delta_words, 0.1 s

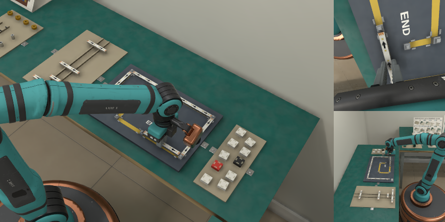R 58 1150 791, 0 100 0, 57 0 82, 13. Camera 1179, 5 78 63, 100 -7 0

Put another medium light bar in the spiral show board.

R down 9 tipaway 0 close 13
